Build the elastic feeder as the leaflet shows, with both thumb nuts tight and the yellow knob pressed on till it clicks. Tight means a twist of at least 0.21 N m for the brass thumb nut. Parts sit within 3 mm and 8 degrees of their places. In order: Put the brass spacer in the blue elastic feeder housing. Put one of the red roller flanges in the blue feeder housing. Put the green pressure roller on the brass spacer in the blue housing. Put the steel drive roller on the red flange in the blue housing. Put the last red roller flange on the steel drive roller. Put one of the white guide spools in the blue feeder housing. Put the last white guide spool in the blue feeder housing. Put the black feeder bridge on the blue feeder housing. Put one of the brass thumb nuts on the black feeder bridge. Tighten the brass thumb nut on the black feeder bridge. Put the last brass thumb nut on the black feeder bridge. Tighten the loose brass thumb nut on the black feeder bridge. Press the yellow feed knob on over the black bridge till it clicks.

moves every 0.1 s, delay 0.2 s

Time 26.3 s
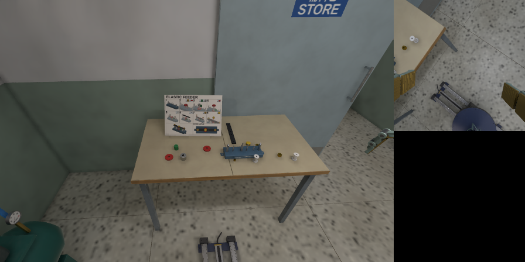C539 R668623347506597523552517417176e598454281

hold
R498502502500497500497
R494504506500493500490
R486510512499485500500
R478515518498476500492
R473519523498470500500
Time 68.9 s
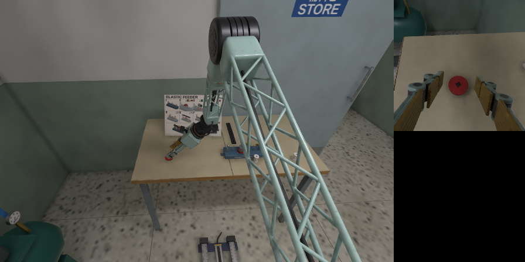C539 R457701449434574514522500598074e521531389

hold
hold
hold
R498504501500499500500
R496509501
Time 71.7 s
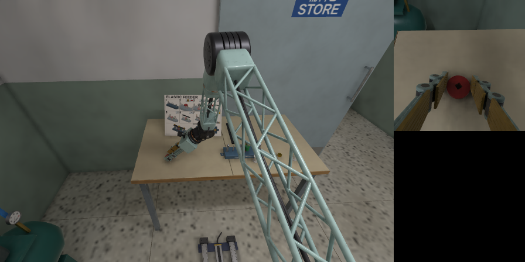C539 R453710450433573514520500598053e518540392

R546478503499504500500
R556484503499505500500
R559487505500506500500
R560487505499506500500
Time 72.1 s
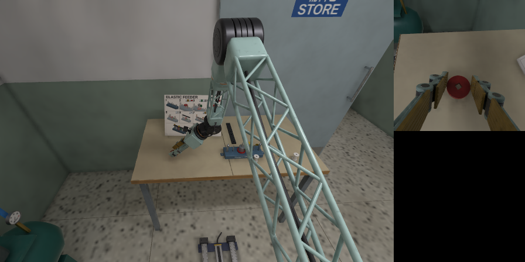C539 R467700451434573518526499597053e531529389

R560487504499506500500
R560487504499506500500
R560487504500506499500
R560487504500506499500
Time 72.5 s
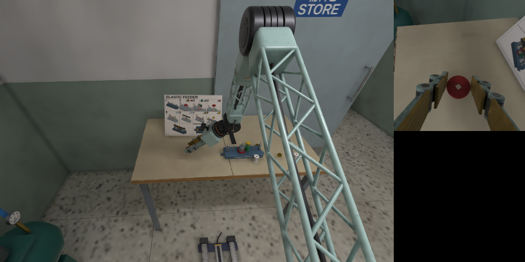C539 R493694453436573524535500594053e549523387

R560487504499506499500
R560487504499506499500
R559488505499506499500
R560487504500506500500
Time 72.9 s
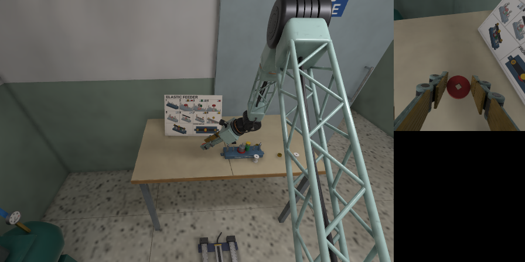C539 R515689454438573529542500591053e562519384

R559487504500506500500
R559487504500506500500
R559487504500507499500
R559488505500507499500
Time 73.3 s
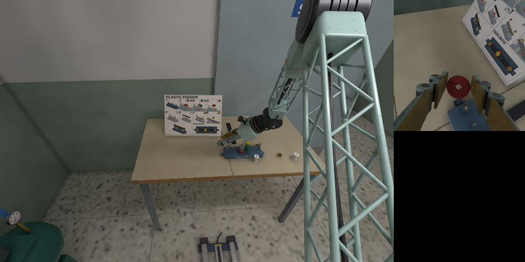C539 R543683456441573535551500586053e583514377

R553496505500506499500
R544505504500505499500
R526513502
R510514501
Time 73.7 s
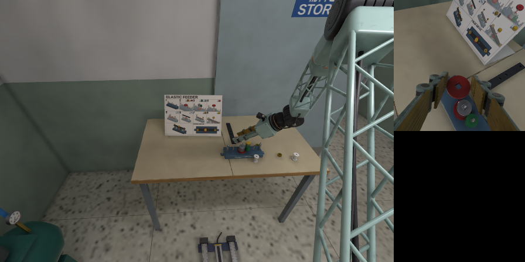C539 R564679457444573539557500582053e593513373

R501510501
R499504500
hold
hold
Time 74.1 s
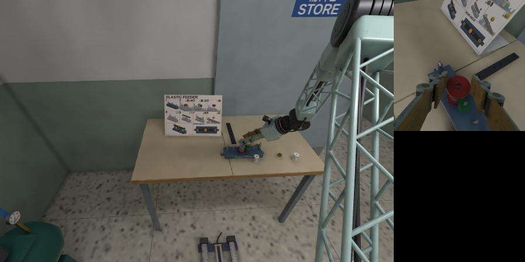C539 R571684458445573541559500580053e598517374

R499503501
R499505501
R500508500
R500509500
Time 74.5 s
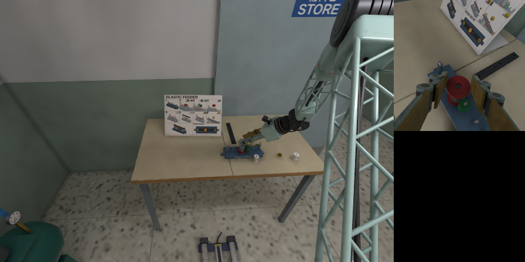C539 R571685458445573541560499580053e598517374

R500510500500501500500
R500511500
R500510500
R500510500
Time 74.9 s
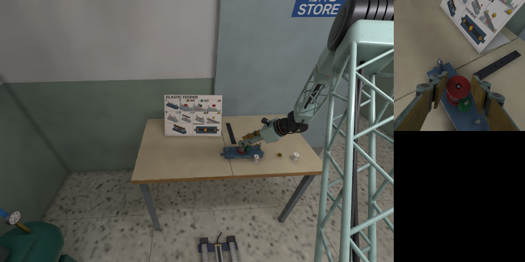C539 R571688458445573541560500580053e598520375

R500509500
R500507500
R500504500
hold
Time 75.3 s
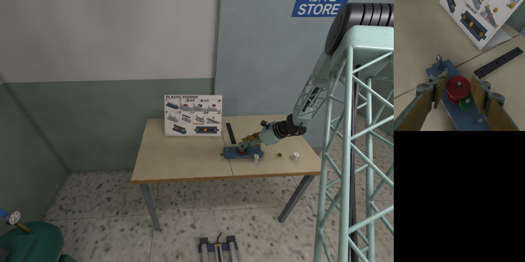C539 R571693458446573541560500580053e599524378

hold
R500501500500500500514
R500501500500500500511
hold
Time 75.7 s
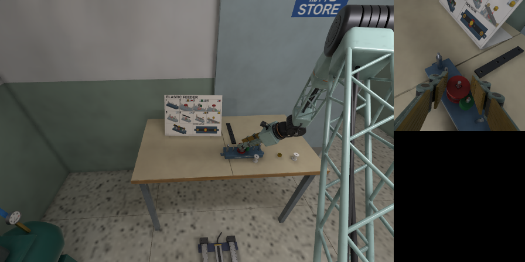C539 R571693458446573541560500580053e599524378

hold
R500499500
R500494500
R501487499
R507476498500501500500
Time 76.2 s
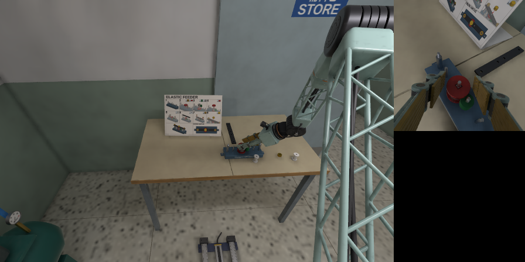C539 R571694458446573541560500580064e599524378

R516469497500503500497
R532475494500507500500
R546488492500511500500
R555502490500513501500
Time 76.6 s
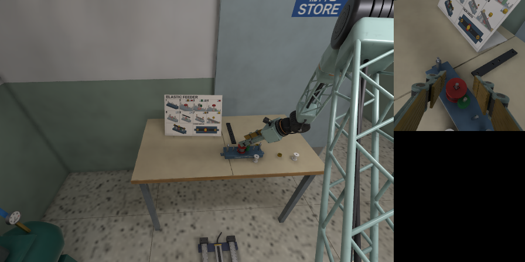C539 R574685457447573543562499578062e600517373

R556508490500513501500
R555511490499513500500
R555511489499513499496
R556511489500513499500
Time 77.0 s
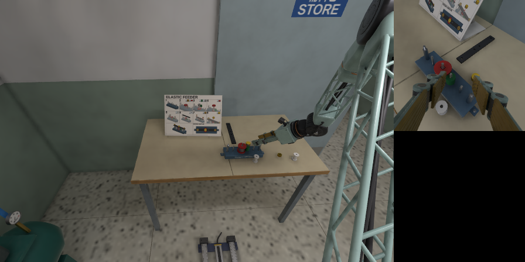C539 R595683453454573551575500567061e611514366

R556512489500514499496
R556511489500514499500
R555510489500514499500
R556511490500514499500
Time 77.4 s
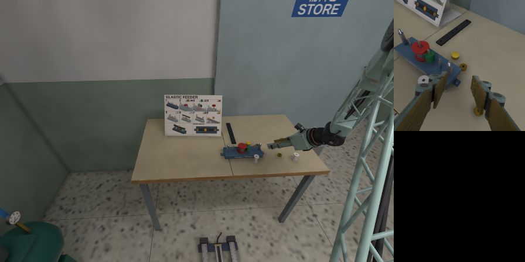C539 R619688448464573559586501552055e624518360

R554511490499513498500
R550510491499512498500
R542508492500511499497
R531506495500509499500
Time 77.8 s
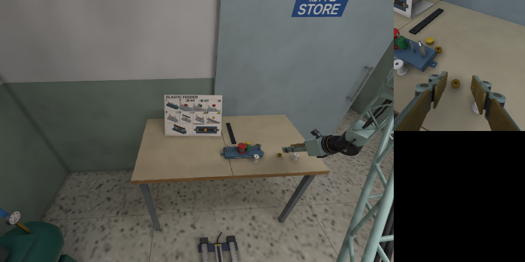C539 R642692443475573564594501535055e635521355

R519503497500506498500
R508501499
hold
R500500501
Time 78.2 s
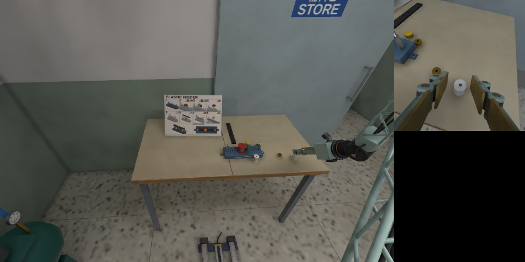C539 R656695441483573566597501524052e641524352

hold
hold
hold
R499504502
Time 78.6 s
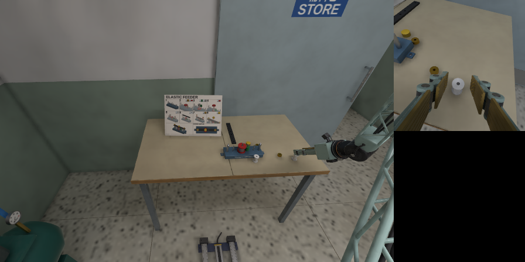C539 R656695441485573566597500523052e641523352

R498510504
R497518507
R497522508
R497520507
R498514505
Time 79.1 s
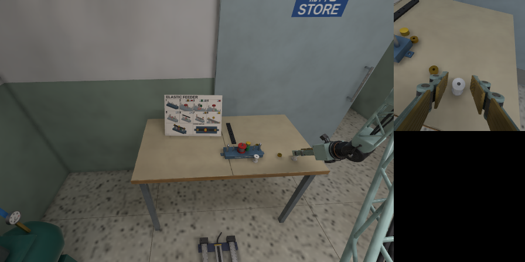C539 R656699442484573566597500523052e641527354

R500506503500501500500
R500502501
hold
R499500500500500500475
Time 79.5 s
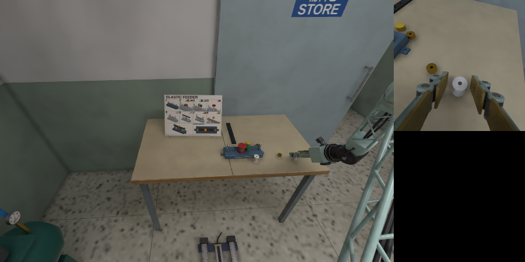C539 R655705445484573566597500523052e642532357

R500500500
hold
hold
hold
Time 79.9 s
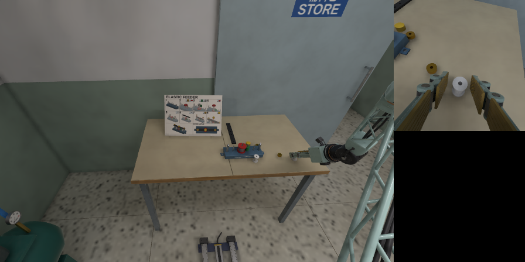C539 R655705445484573566597500523047e642532358

hold
hold
R500500500500500500495
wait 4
R499493500
R496485501500498500500
R484475504500491500500
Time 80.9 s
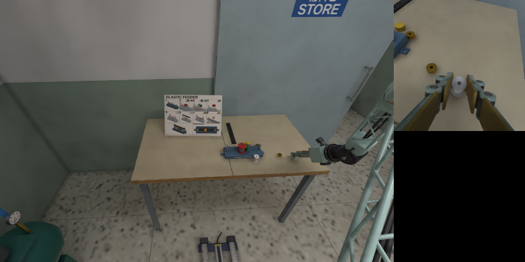C539 R655705445484573566597500523030e641532357

R471471508500483500500
R458473510499477500500
R451476511499472501500
R445479512500469502500
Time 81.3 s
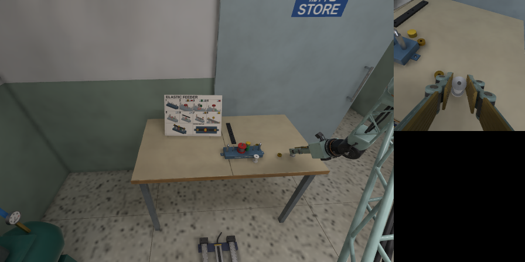C539 R649696446478573565594499534030e638526356

R443479512500467502500
R442479512500467502500
R442478513499467502500
R442479513499467502500
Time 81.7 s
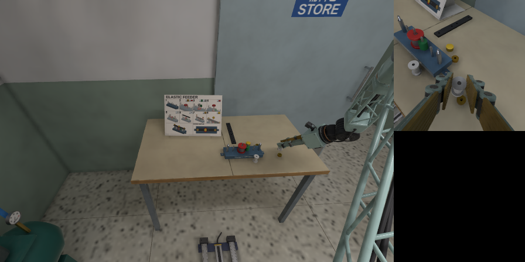C539 R624685452452574547568499573030e627523362

R442480512500467502500
R449494511500472502500
R460511509500478502500
R476520506500486502500
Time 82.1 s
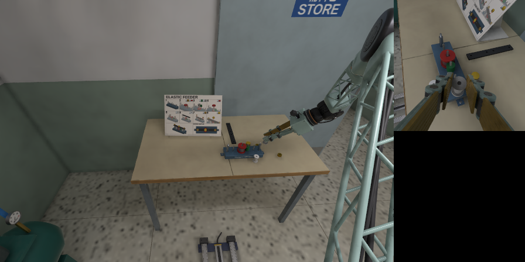C539 R603677457437574523533500594030e617526370

R490520502
R498512500
hold
hold
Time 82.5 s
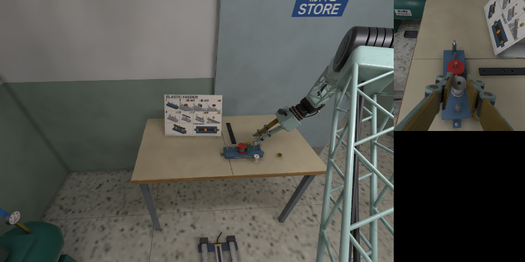C539 R591684459433574507511501599030e612537379

hold
R500502500500499500500
R501503500
R501506500
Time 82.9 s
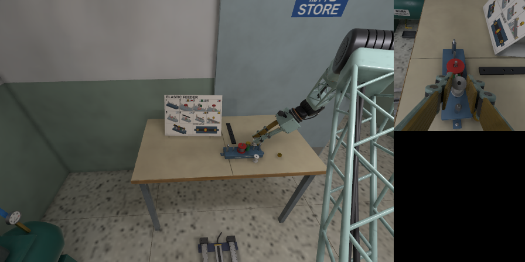C539 R591684459433573508512500599030e612537379

R500508499
R500511500
R500512500
R500514500
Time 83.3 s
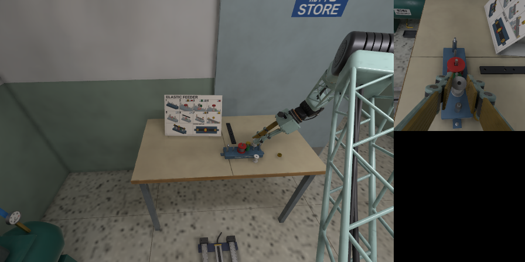C539 R591686459432573507511501599030e613539380

R500516500
R500518500
R500517500
R500512500
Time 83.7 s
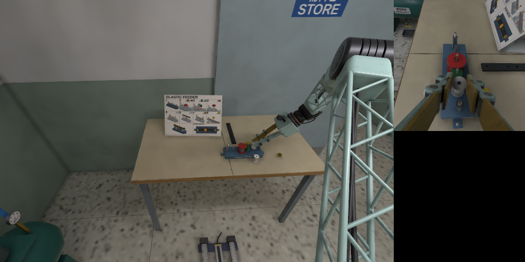C539 R591692459432573507511501599030e614543382

R500507500
hold
hold
hold
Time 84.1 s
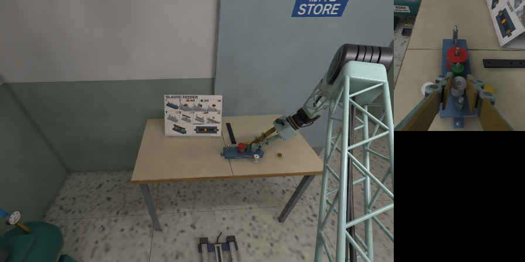C539 R591698459432573507511500599030e614547383

R500500500500500500514
R500500500500500500511
hold
hold
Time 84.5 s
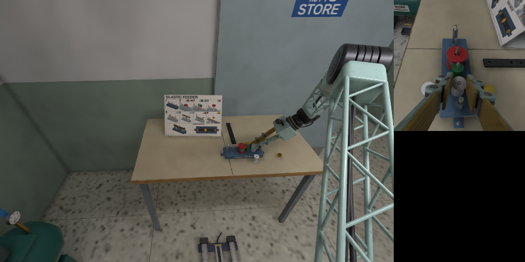C539 R591698459432573508512500599030e614547383

hold
R500495500
R500488499500501500500
R500477496500507500500
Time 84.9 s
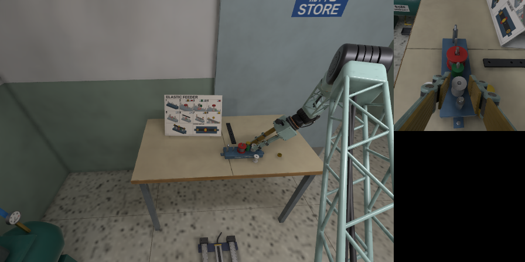C539 R591698459432573508512500599042e614547383

R500471492500514500503
R500477486500522500500
R500489482500528499505
R500497481499529499500
